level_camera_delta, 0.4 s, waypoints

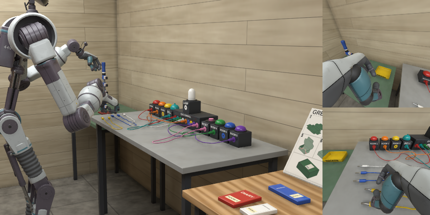R -354 511 2677, -22 87 44, 97 16 17, 9, tips 24 37 133, 26 79 135, 9 54 93. L -465 252 2967, 43 88 -18, -38 0 -92, 10, tips 24 -37 133, 26 -80 135, 9 -54 93. Base. Camera 553, 0 17 98, 100 1 0

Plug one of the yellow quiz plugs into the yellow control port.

R499544501500500500499t500500499i500500500m500500500 L500499499500500500499t500501500i500499500m499499500 B500500500
